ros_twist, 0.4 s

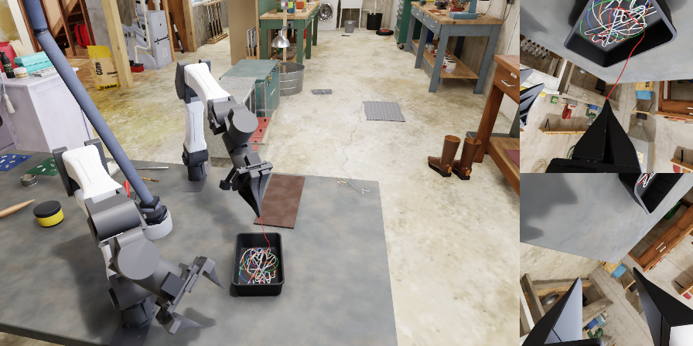R 240 -359 917, 76 -2 -65, 45 74 51, 75. L 318 -131 962, 41 -66 -63, 83 55 -4, 0. Camera 381 -802 1459, -7 86 -50, 100 6 -3

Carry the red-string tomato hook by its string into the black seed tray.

right_twist: {linear: {x: 0.000, y: 0.000, z: 0.000}, angular: {x: 0.00, y: 0.00, z: 0.00}}
right_gripper: {position: 0.075}
left_twist: {linear: {x: 0.021, y: -0.042, z: -0.202}, angular: {x: 0.30, y: 0.20, z: 0.01}}
left_gripper: {position: 0.000}
